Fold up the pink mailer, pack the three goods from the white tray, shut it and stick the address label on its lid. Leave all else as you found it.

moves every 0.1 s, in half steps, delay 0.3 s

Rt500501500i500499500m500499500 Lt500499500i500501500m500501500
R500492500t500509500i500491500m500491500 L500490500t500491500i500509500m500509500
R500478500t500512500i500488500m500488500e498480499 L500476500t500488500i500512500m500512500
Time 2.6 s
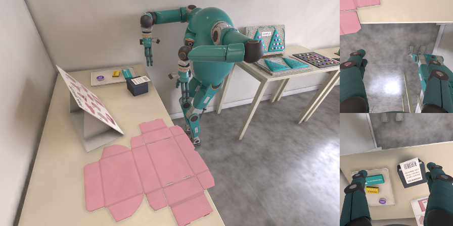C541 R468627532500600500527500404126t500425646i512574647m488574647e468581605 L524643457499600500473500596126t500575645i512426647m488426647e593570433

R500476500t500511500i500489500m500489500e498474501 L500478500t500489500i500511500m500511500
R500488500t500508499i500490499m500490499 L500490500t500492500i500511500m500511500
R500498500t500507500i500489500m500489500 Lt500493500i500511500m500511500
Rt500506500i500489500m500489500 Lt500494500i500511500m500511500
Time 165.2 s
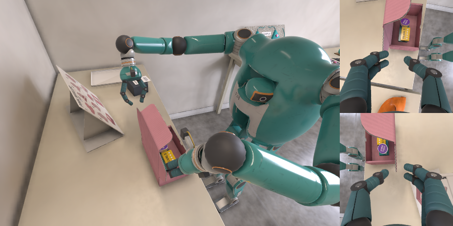C541 R469618403518588455408498460033t500475645i512524647m488524647e515582474 L515615320478587543590501544033t500525645i512475646m488476647e599592297

L490504497
hold
hold
hold
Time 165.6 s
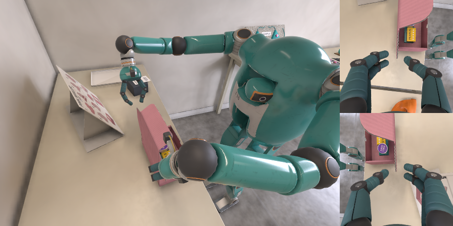C541 R468618403518588455408498460033t500475645i512524647m488524647e515582474 L506617318480587544592501540033t500525645i512475646m488476647e588587304

hold
L498500499
L498498499
hold
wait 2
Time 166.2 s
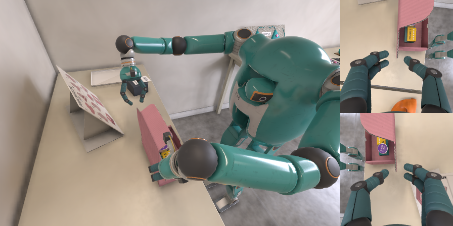C541 R468618403518588455408498460033t500475645i512524647m488524647e515582474 L505617318479588544591501540033t500525645i512475646m488476647e588587304

R502514492t500504500i500495500m500495500 L498514508t500495500i500504500m500505500
R505528485 L495530515
R505536483501500498500t500504500i500495500m500495500 L492536519i500504500m500505500
R507534483t500504500i500496500m500496500 L493534517501500498500t500496500i500504500m500504500
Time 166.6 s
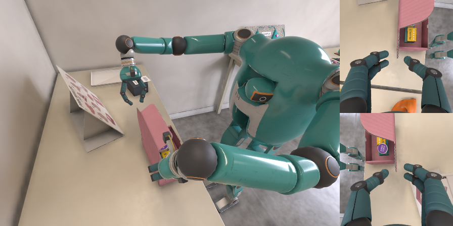C541 R468618403518588455408498460033t500475645i512524647m488524647e515582474 L505617318479588544591502540032t500525645i512476646m488476647e588587304

R508534481t500503499i500497499m500497499 L493534517i500501500m500502500
R507532483501502498500t500512496i500490497m500490497 L493532515t500488496i500508498m500509497
R503520490t500503499i500497499m500498499 L497518510t500498499i500501500m500502499
R501508498500500500500t500509497i500493498m500493498 Lt500491497i500508498m500508498
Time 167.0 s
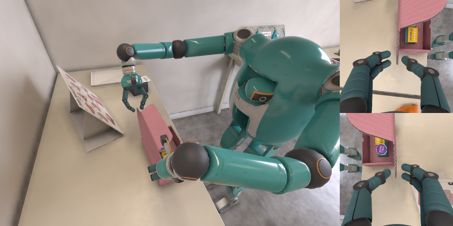C541 R470626399519588455408499460022t500480645i512518647m488518647e515586472 L504625322480588544592500540021t500519645i512480646m488481647e587591306

R500500500t500495503i500504502m500504502 L500500500t500505502i500499501m500497501
Lt500505502
Lm500495502
hold
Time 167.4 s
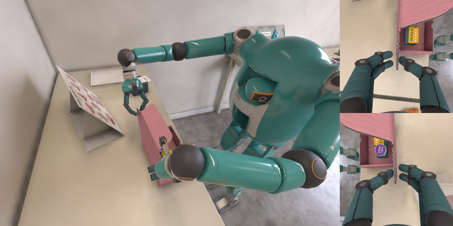C541 R471629397519588455408500460008t500488643i512512645m488512645e516588471 L503628323480588544592501540009t500512643i512485645m488487645e587593307

Ri500501500
Rt500505500i500495500m500496500 Lt500496500i500503500m500504500
Rt500506500m500495500 Li500504500m500505500
Rt500506500i500494500m500495500 Lt500495500m500505500
Rt500506500i500494500m500495500 Lt500496500i500504500m500505500
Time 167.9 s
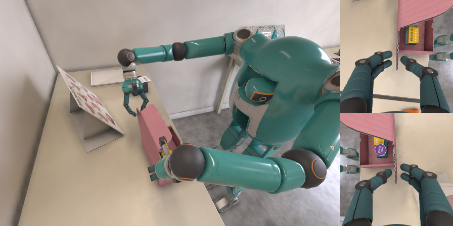C541 R470629397519587455408500460018t500482646i512517647m488517647e516588471 L503628323480588544592500540018t500518645i512483646m488483647e587593307

Rt500506500i500494500m500495500 Lt500496500i500504500m500505500
Rt500506500i500494500m500495500 Lt500496500i500504500m500506500
Rt500503500i500495500m500494500 Lt500496500i500504500m500506500
Rt500505498i500496498m500497499 Lt500495500i500504500m500505499
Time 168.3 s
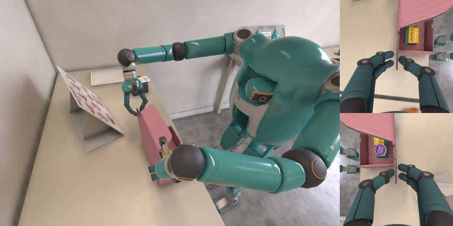C541 R471629397519587455408500460008t500487646i512512647m488512647e516588471 L503628323480588544592500540009t500513645i512487646m488487647e587593307

R500500500t500513494i500490495m500492496 Lt500501500i500504500m500501499
Rt500520489i500485492m500486493 Lt500499499i500502500m500502499
Rt500522487i500483491m500485492 Lt500491496i500505498m500508497
Ri500482491m500484492 Lt500483492i500510495m500514494
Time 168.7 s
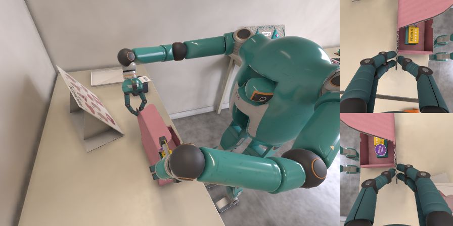C541 R470629397519587455408500460000t500491646i512508648m488508647e516588471 L503628323480588544592501540000t500509646i512492647m488492647e587593307

R500498500500502500500 L502500501t500478488i500515492m500517491
R506500502498510499500 L507500504502492501500m500517492
R513500504498520499500e502510542 L512502508504480501500t500480489
R521502506496528499500e506514556 L515502511506470502500m500517492
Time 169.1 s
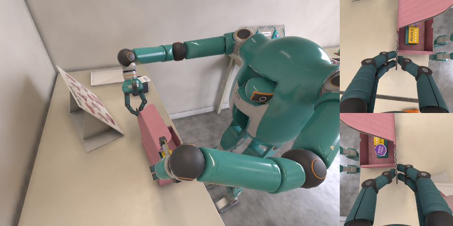C541 R471629397519588455408500460000t500493645i512507647m488507646e516588471 L503628323480588544592500540000t500508645i512493646m488493647e587593307

R525502506495534496500 L519502514506466502500
R526502504495538496500 L520502517506464502500
R525504501495538496500 L522502517506462502500
R527504502495538496500 L521504519508462502500e544524478
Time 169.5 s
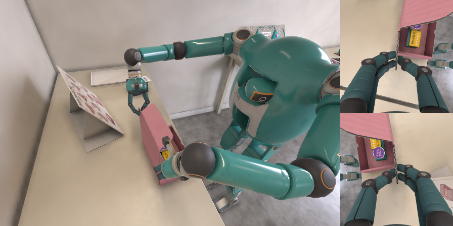C541 R473629398511587451403499477000t500493645i512507647m488508647e517590479 L506628325472586542583500555000t500508645i512493646m488493647e592597304

R527504502493538496500t500520489m500482492 L519504520508462502500
R526506497491536495500 L515504519510462503500
R525506495489536495500 L513504521513462504500
R523506492489536495500 L510504522513464506500
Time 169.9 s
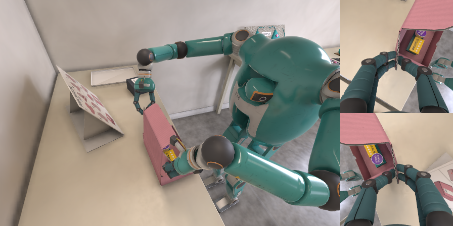C541 R478630399497585447400500505000t500493645i512506647m488509647e519594490 L510629328460585535565500576000t500508645i512494646m488493647e603603299

R521508492487536494500 L510506522513464506500
R521508492487536494500 L508506521515464507500
R522510490487536494500 L508506521515464507500
R520510489487536496500 L506506521515464507500
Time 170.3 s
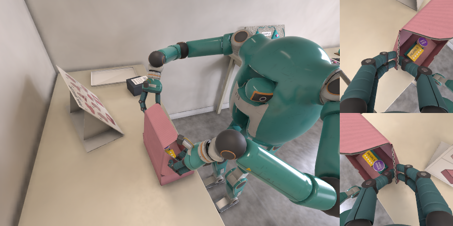C541 R483630399484581443405505532000t500493645i512507647m488508646e522597498 L513630331448581527541496591000t500508645i512493646m488494646e610608297

R518510489487536496500 L504506520513464506500
R514508488485536493500 L502504520513464506500
R511508485485536495500 L499504518514464509500
R511508485487536496500 L497502518514464509500
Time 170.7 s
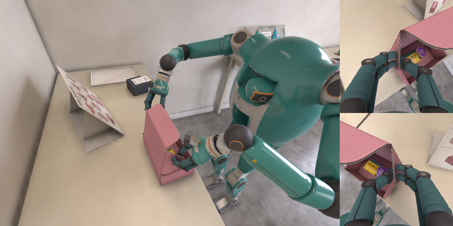C541 R487631398471576442418511556000t500493646i512507647m488508646e525601501 L515631335438576519515488598000t500508645i512494646m488494646e615614298

R511508485487536496500e508532480 L496502520514464509500
R511508485484536497500 L496502520514464510500
R512510487485534500500e523556472 L499504518511468512500
R518520495484522512500e545578484 L509514517502478521500e526540525
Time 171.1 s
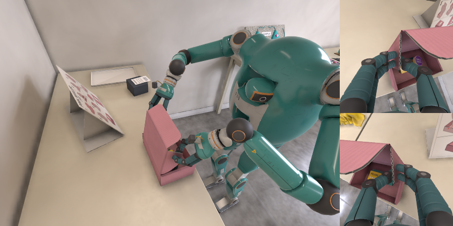C541 R490632395458571444436521574000t500492646i512506647m488508646e527608499 L515631339431572507489479597000t500509646i512494646m488494646e615621303

R522530503482512526500e567590506 L520524517493488531500e557546520
R526536510484504533500e588596519 L527528515489498536500
R526534512485498535500t500522487i500485493m500484493e602590523 L526526512487502536500
R523538513486496538500e607578527 L525530508483504535500
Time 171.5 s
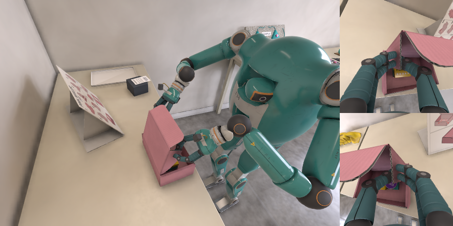C541 R493634394443562446451527583000t500492646i512506646m488507646e532619495 L516634342422562495473473592000t500509646i512494645m488494646e617629309

R519540512488496538500e612568524 L525534508483504536500
R517540514491494537500e602550523 L522534505481508534500t500478488i500512494m500516493
R512540514495492536500e582532525 L518532501479510529500e578534547
R509536513499490529500 L515528498479510521500e561526540
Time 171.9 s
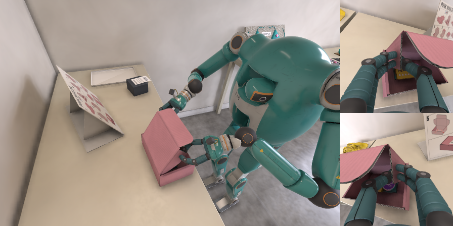C541 R498640396431539439443522579000t500492646i512506646m488508646e552637500 L521640344409539490481478596000t500509646i512494645m488494646e634639314

R505528510504490522500 L511520499483510516500
R500516506502494513500 L505508497491508510500
L501504498
R497508503502500501500t500523487m500486494
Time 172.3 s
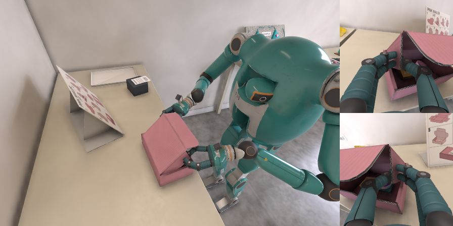C541 R501646398428520433434510574000t500492646i512506646m488507646e569645506 L525646345402520493491491599000t500509646i512494645m488494646e650646322

hold
Rt500518491i500488495m500489496 Lt500480489i500510496m500514494
Rt500506498i500496499m500496499 L500500500500500500500t500483491i500507497m500512496
Rt500499500i500501500m500501500 Lt500485493i500505498m500510497
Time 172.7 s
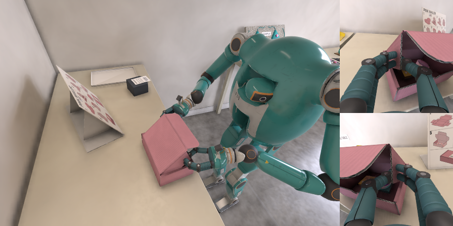C541 R501647399429517432432507573000t500491646i512506646m488507646e571645507 L525647345402518495493494600000t500509646i512494645m488494646e652646323

Rt500498500i500502500m500502500 L500498500t500487493i500504498m500508497
Rt500497499i500503500m500504500 Lt500488494m500508497
R498506501t500497499i500504500m500504500 Lt500489495i500503499m500507498
Rt500496499i500506500m500505500 Lt500489495m500506498
Rt500497499 Lt500490495i500502499
Rt500499500 Lm500505498
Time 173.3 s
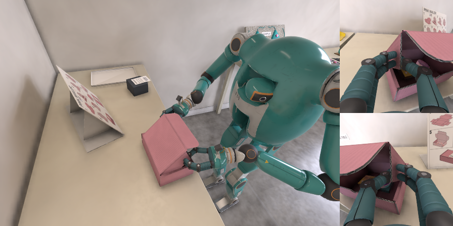C541 R501648399429518432432507573004t500488647i512508647m488509646e571645507 L525647345402518494493494600000t500510646i512494646m488493647e652646322

hold
Rt500501500 Lm500505499
Li500502499
hold
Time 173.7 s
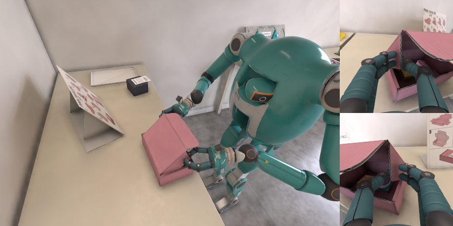C541 R501648399429518432432507573012t500484646i512513647m488513646e571645507 L525647345402518495493494600000t500510646i512493646m488493646e652646322

hold
R512498510t500492500i500508500m500508501
R524494524t500484500i500517500m500517501
R530486539504494499500t500477500i500524500m500524501
R528478544509488499500t500476500i500525500m500524500
R515472540514480496500m500517499e442416580
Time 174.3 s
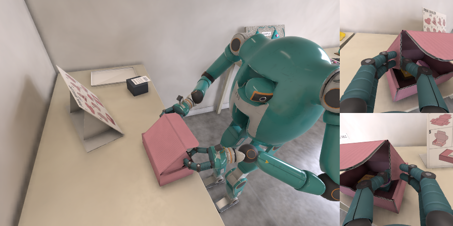C541 R503648400429518432432507573019t500481646i512517647m488517647e572645508 L525647345402518495493494600000t500510646i512493646m488493647e652646322

R498468533518474495500t500491499e409384577
R489466530520470496500
R489468528523468494500
R493466517523470494500
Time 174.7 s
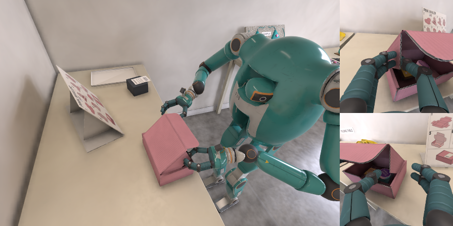C541 R508643408435524428426503567066t500458646i512541647m488540647e568634521 L525647345402518494493494600000t500510646i512493646m488493647e652646322

R493468502521470494500
R493470489521470494500
R493470483523472494500e441386474
R493472483521474494500e453404469
